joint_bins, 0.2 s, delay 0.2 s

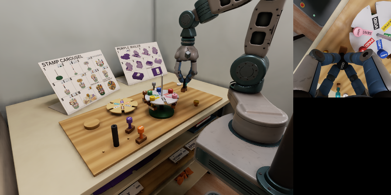R joints 49 -63 -11 128 1 63 17, 421 -62 184, 1 0 -100, 100 -5 1, 20, tips 0 -18 157, 19 0 158, 0 21 157, -20 0 157. Torso joints 586. Base. Camera -85 543 452, 73 -53 -43, -60 -80 -2

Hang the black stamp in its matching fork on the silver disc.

118 110 121 130 131 134 76 8 128 128 128 128 128 128 128 128 128 128 128 128 128 128 128 128
